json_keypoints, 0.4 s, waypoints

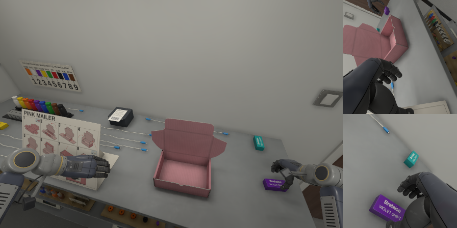R 519 -395 919, 0 1 -100, 100 3 0, 63, tips 15 8 124, 21 85 125, 4 86 125, -12 86 121, -27 88 110. L 403 348 981, 42 7 -91, -17 99 0, 67, tips 15 -6 124, 21 -87 125, 4 -87 125, -12 -88 121, -27 -88 109. Base. Head 7 38. Camera 119 11 1534, 78 10 -61, 13 -99 0
{"right": {"points": [519.3, -395.8, 1039.5, 477.8, -395.9, 919.5, 560.3, -393.9, 919.4], "thumb": [15.4, 8.1, 124.2], "index": [20.7, 85.4, 125.2], "middle": [3.9, 85.8, 125.2], "ring": [-12.4, 86.2, 121.2], "little": [-27.4, 88.1, 109.6]}, "left": {"points": [353.7, 340.0, 1090.3, 396.3, 390.6, 981.2, 410.7, 305.2, 981.6], "thumb": [14.7, -5.6, 124.4], "index": [20.8, -87.3, 125.3], "middle": [4.4, -87.2, 124.8], "ring": [-12.3, -87.9, 121.5], "little": [-27.2, -88.4, 109.4]}, "base": [0.0, 0.0, 0.000], "head": [0.130, 0.660]}

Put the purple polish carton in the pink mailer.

{"right": {"points": [518.9, -394.2, 1034.0, 477.6, -395.2, 914.0, 560.2, -392.9, 914.0], "thumb": [15.5, 8.6, 124.0], "index": [20.7, 84.9, 125.2], "middle": [3.9, 86.0, 125.2], "ring": [-12.3, 86.4, 121.2]}, "left": {"points": [353.3, 340.5, 1090.7, 396.0, 391.0, 981.6, 410.4, 305.7, 982.0], "thumb": [14.8, -5.7, 124.4], "index": [20.8, -87.4, 125.3], "middle": [4.4, -87.4, 124.8], "ring": [-12.2, -88.1, 121.5], "little": [-27.4, -90.2, 109.7]}}
